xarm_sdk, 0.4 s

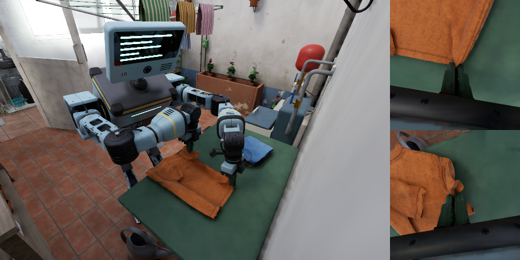R 423 79 852, 0 0 -100, -8 100 0, 4. L 677 95 821, 14 2 -99, -15 99 0, 3. Base. Camera 917 -379 1409, -59 59 -55, 69 72 3
right.set_servo_cartesian([422.5, 78.9, 852.4, 180.0, -0.2, -175.4])
right.set_gripper_position(28)
left.set_servo_cartesian([676.8, 95.1, 821.0, 179.9, 8.3, -171.1])
left.set_gripper_position(23)
base.move(0.0, 0.0, 0.0)

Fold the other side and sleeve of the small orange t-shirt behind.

right.set_servo_cartesian([426.5, 60.1, 861.0, 179.8, 0.3, -173.3])
right.set_gripper_position(0)
left.set_servo_cartesian([678.2, 88.1, 824.6, 180.6, 8.0, -171.6])
left.set_gripper_position(21)
